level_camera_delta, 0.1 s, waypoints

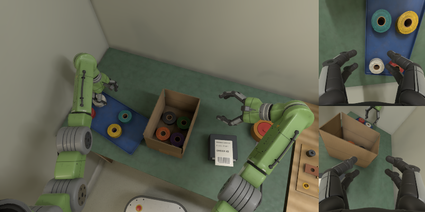R 203 788 360, -73 56 39, 15 -43 89, 66, tips 19 -41 147, 18 41 147, -18 41 147, -18 -41 146. L -317 923 506, 8 100 -3, -53 2 -85, 70, tips 19 43 146, 18 -43 146, -18 -43 146, -18 43 146. Base. Camera 1901, -6 90 43, 100 6 0

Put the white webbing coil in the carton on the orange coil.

R501500500500500500501t500500500i500500500m500500500r500500500 L447522517503503507501t500500500i500500500m500499500r500501500 B500500500
